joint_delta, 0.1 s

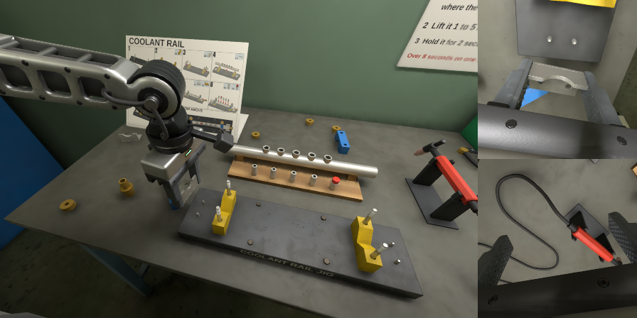R joints 127 73 -102 116 -75 105 -102, 361 -331 216, 8 -5 -100, 56 83 0, 110. L joints 114 52 -113 128 -81 79 -26, 340 185 86, 0 1 -100, -99 13 0, 56. Torso joints 322. Base. Head 14 43. Camera 121 20 401, 71 18 -68, 25 -97 0

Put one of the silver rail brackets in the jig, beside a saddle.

R500500500501500499501500 L486447500500492471615490 B500500500
